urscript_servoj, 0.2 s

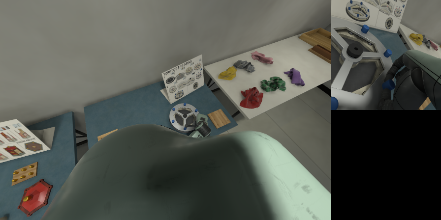R joints 76 -8 108 16 -65 -30, 248 -409 825, -2 -6 -100, 65 -76 3, 5, tips 21 39 126, 26 72 130, 8 54 76, -13 52 67. Torso joints 718. Base. Camera 86 -28 1678, 41 -22 -89, -47 -88 0
servoj([1.3314, -0.1310, 1.8915, 0.2782, -1.1393, -0.5233])
rq_move(244)
set_thumb([0.021, 0.039, 0.126])
set_index([0.026, 0.072, 0.130])
set_middle([0.008, 0.054, 0.076])
set_ring([-0.013, 0.052, 0.067])
set_torso([0.718])
set_base([0.000, 0.000, 0.0000])

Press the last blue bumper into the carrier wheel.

servoj([1.3274, -0.1360, 1.8660, 0.2729, -1.1151, -0.5278])
rq_move(255)
set_thumb([0.024, 0.052, 0.122])
set_index([0.027, 0.057, 0.123])
set_base([0.000, 0.000, -0.0002])
